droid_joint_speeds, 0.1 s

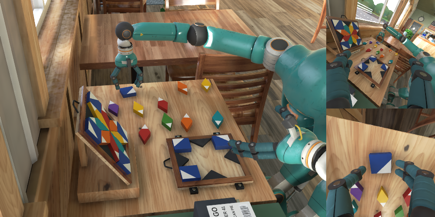R joints 107 73 -62 49 -91 98 -2, 630 -482 45, 0 1 -100, -100 -5 0, 67, tips 0 -42 145, 12 41 146, -12 41 147. L joints 67 60 27 99 121 -91 84, 490 251 298, 20 -96 -21, -90 -26 35, 126, tips 0 75 145, 12 -74 147, -12 -74 147. Torso joints 319. Base. Camera 925 829 801, -27 -79 -55, -95 32 1

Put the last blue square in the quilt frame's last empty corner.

[-0.12, 0.00, 0.01, 0.05, 0.02, -0.11, 0.03, 0.47, 0.000, 0.000, 0.000, 0.000, 0.000, 0.000, 0.000, 0.000, 0.000, 0.00, 0.00, 0.00, 0.00, 0.00, 0.00, 0.00, 0.00, 0.000, 0.000, 0.000, 0.000, 0.000, 0.000, 0.000, 0.000, 0.000, 0.000, 0.000, 0.000, 0.00]
